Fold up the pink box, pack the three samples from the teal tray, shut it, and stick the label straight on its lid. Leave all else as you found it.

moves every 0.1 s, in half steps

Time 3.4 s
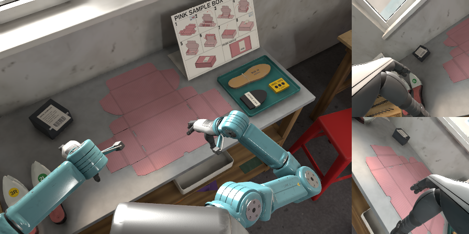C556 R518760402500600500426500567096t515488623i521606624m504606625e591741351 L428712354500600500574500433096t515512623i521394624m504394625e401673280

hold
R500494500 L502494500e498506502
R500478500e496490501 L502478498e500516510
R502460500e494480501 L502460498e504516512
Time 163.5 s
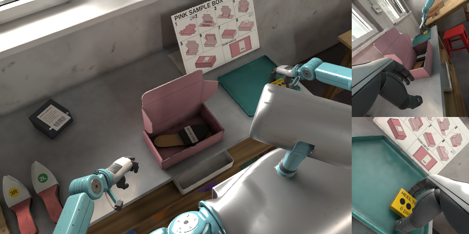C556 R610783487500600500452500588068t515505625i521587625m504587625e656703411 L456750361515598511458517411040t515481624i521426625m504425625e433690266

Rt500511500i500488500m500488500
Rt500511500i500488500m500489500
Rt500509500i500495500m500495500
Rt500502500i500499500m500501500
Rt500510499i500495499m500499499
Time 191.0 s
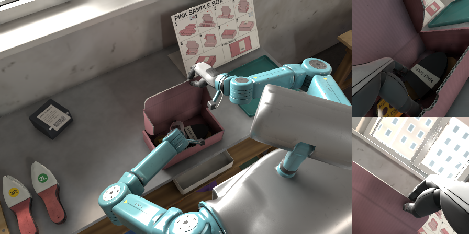C556 R508719438457583535458447573000t515541623i520554626m504553624e608705430 L500784418516598507519504402095t516506624i521396625m504396625e453729332

R513510480531500519500t503527487i499478489
R515514477533500519500
R515516477533500519500
R513518478533500519500
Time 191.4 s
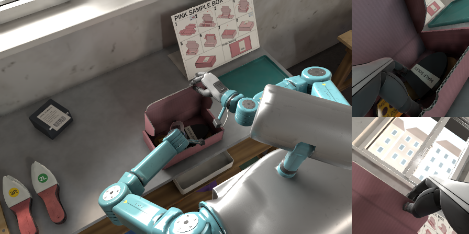C556 R511721434446566553467426558000t516541623i522554626m504553624e611712428 L500784418516598507519504402095t516506624i521396625m504396625e453729332

R511520478531500517500 Lm500501500
R511522478529500518500e508532485
R511526480529500516500
R511528480527500514500 L499522496
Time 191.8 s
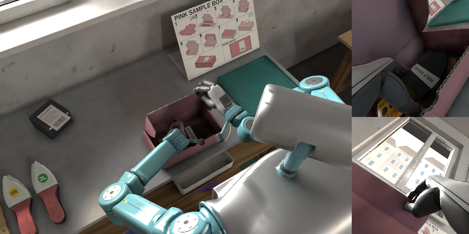C556 R514723429439546565477412541000t516542623i522554626m504553624e613720424 L500784418516599506519503402095t516506624i521396625m504395625e453729332

R509532480524500512500
R508534485522500511500 Lm499501501
R504538489520500509500t501525488 Lm499501502
R501540496517500507500
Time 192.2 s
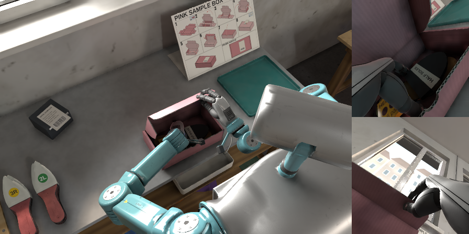C556 R516727424435528571486404526000t516543623i523554626m504554625e614726421 L500784418516599506519503402095t516506624i521396625m504395625e453729333

R495540507
R489540518e490506500
R486538525
R486534525495500495500 Lm500501501
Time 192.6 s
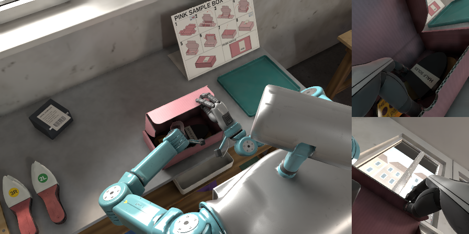C556 R516732426434523572489403521000t515541624i522553626m504554624e612728420 L500784418516599507519504402095t515506624i521396625m504395625e453729332

R491526518493500493500t503527487
hold
hold
hold
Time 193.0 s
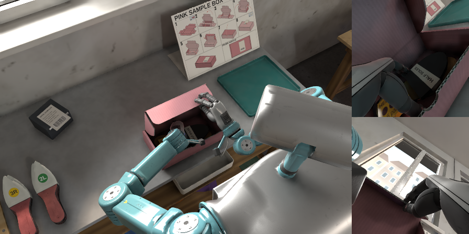C556 R515734427435525571488403522000t515540624i522552625m504555624e612727420 L500784418516599507519504402095t516506624i521396625m504396625e453729332

hold
hold
R497508505489502492500t502516494i498488495m500494498
R496504503482500489500t500502500i500499500m500499500
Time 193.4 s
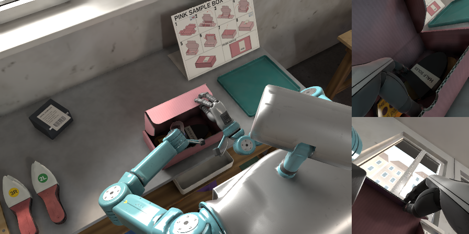C556 R515734427435525571488403523000t515540624i522552625m504555624e612727420 L500784418516599507519504402095t516506624i521396625m504396625e453729332

R496510501480500487500t500499500i500501500m500501500
R496518501479500485500t500499500i500501500m500502500
R496522503479500485500t500499499i500501499m500502499
R496524503480498487500t500498499i500501499m500501499 Lt501499500m500501500
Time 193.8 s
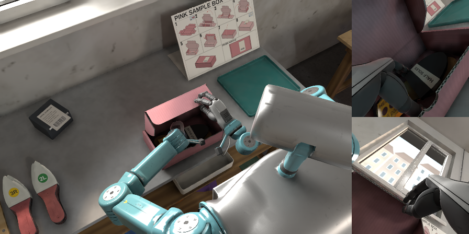C556 R515735426438540567480409536007t514536625i523557626m504560625e614727420 L500784418516599507519504402095t516506624i521396625m504396625e453729332

R496522503480500487500t501493499i500508498m500505499e499492504
R496520503478500487500t501486499i500516499m500511499
R496516503478500487500t501480499i498519498m500514499
R498512500480500487500t500481500i498519500m500517499
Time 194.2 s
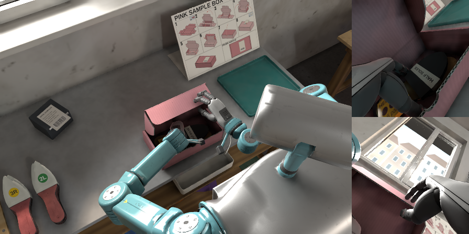C556 R515738426441553561473416548034t515524624i523571625m504575625e614725421 L500784418516599506519503402096t516506623i521396625m504395625e453729333

R498508500482500487500t500486500i498513500m501519498
R498506500480500489500m501515499
R500506502480500489500i500503501m501509500 Lm499501502
R500506500480500487500m500496502
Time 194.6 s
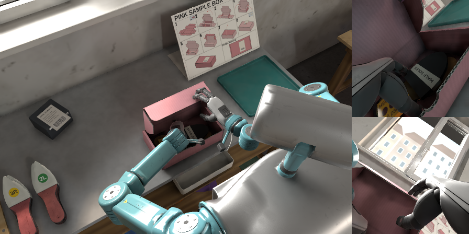C556 R516738425445565553468425558065t515511624i521586625m505595624e614724422 L500784418516599506519503402096t516507623i521396625m504396625e453729333

R500506500482500487500i500498501m499490502e496482511
R500504500482500489500i500496501m499489501 L499514494
R502506500480500487500i500496500m499490500 L501470496
R502504498480500487500i500498500m500490500 L501418494
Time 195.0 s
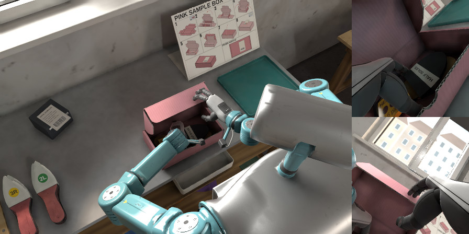C556 R516738424450574544462435566061t515510624i521584626m504589625e613721424 L500783417516599505519502402095t516505623i521396625m504395626e452729332

R503492495480500487500m499490500 L492384477498502498500t499503501m500501500e460446500
R503482495480500487500m499491500 L486392448496508499500t499504500m500499499
R502472498480500487500m499492500 L477426417496524499500t499504500
R498468500480500487500 L469458396496538499500
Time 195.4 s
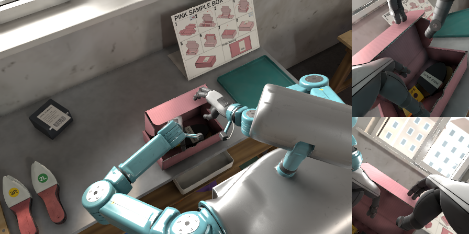C556 R517735422456582535458446573057t515510624i521583626m504582625e611717426 L499763410517599504515501401096t515509624i521395625m504396626e442718327

R482460511471502480500e465454520 L454478390498544500500t500501500m501500500
R465454520461502474500m500499500e445442521 L439486398498546502500
R455446523459500472500e434440517 L415492414498542502500
R453446524459500472500m500502500e433444511 L398496429498538502500
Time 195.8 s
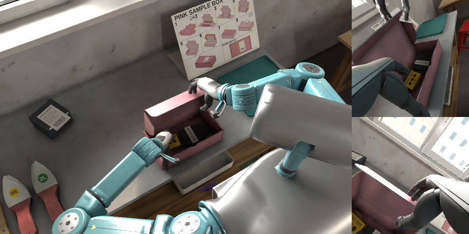C556 R512725425472595512452475584055t515510624i521583626m504579625e601706430 L485758386515599497481500402096t515510624i521395625m504396626e431708304

R450450528468500479500m500504500e434448504 L387498453501538506500
R445456535479500485500m500504500 L383498480503540508500
R440464544490500489500 L385504512506546511500
R437472547497500492500 L390506544508552515500
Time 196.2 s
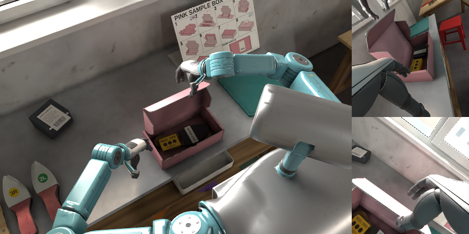C556 R501716431485599495450496586057t515510624i521583626m504582625e587696430 L461758381508600496453501412096t515510624i521395625m505396626e428701294

R443498548m500501500 L413512577513552518500
R457520545502502500500 L437516601519550519500
R478524530 L449518613524548523500
R494512511 L452516607522544521500
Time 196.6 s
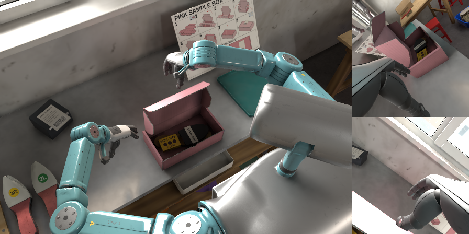C556 R492717439487599495450498587058t515510624i521583626m504583625e580695427 L447761398498600506427502432096t515510624i521395625m505396626e432706313

L470510568514526514500e524504573
hold
R500500500502500500500 L496502503503502504500
R500500500
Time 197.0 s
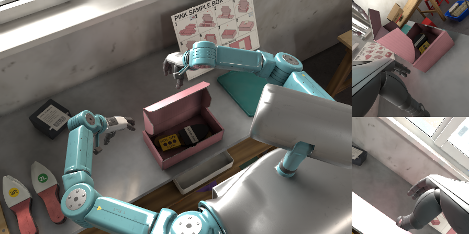C556 R492717440486599496450497587058t515510624i521583626m504583625e580695427 L441762410492599515417502445096t515510624i521395625m505396626e435706323

L500502500500500502500
hold
hold
hold
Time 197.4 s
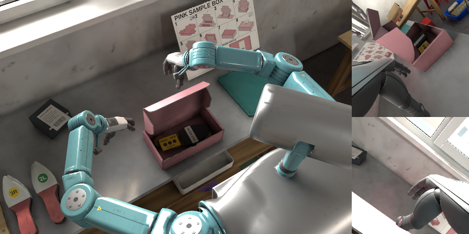C556 R492717440486599496450497587058t515510624i521583626m504583625e580695427 L441762410491598515417501445096t515510624i521395625m505396626e435706322

hold
R500500498
hold
R500500498
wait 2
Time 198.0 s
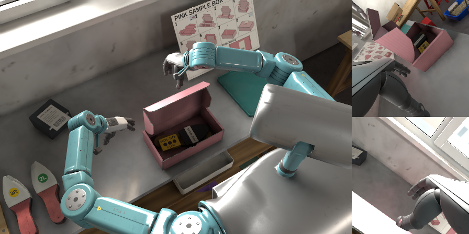C556 R492717440486599496450496587058t515510624i521583626m504583625e580695427 L441762410491598515417501445096t515510624i521395625m505396626e435706322

R504510489 Lt500493501i500507501m500504500
R507520481
R509526478 Li500506500
R508526476 Lm500504500
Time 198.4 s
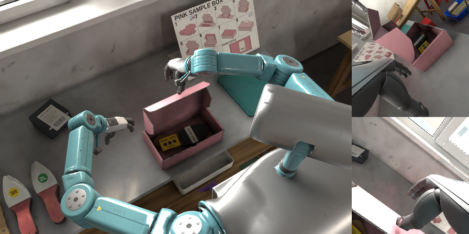C556 R493721436486599496450496587058t515510624i521583626m504583625e581697427 L441762410491598515417501445087t515504625i521403625m505399626e435706322

R514530471500500502500 Lt500498500i500501500m500501500
R519532467t500500501 Lt500491501i500506501m500503500
R521534464501500504500e523522502 Lt500501500i500501500m500499500
R521532466501500506500 L503504508t500502500i500499500m500502500
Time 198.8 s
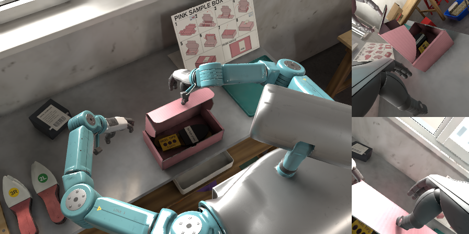C556 R497727429484599497451494587057t515511625i521583626m504583625e584702428 L441762410491598515417501445081t515500625i521406626m505401626e435706322

R523534464499498508500 L515524542502500502500
R523536466498498511500t500499500 L532544576507500503500
R523536466498498514500 L564544581509500507500
R523536466501500516500 L590532567511500508500
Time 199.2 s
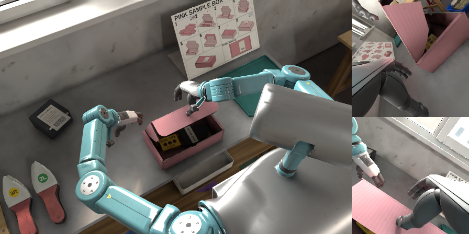C556 R501734422475597496450491586058t515510625i521583626m504583625e591709428 L451770424489597520417501445085t515503625i521403626m505403626e442711333

R523538464501498516500 L606524554513500508500e525514528
R519538469500498514500 L611520549513500508500
R511526482500500510500 L613512549511500506500
R505514493501500504500 L608506541511500504500
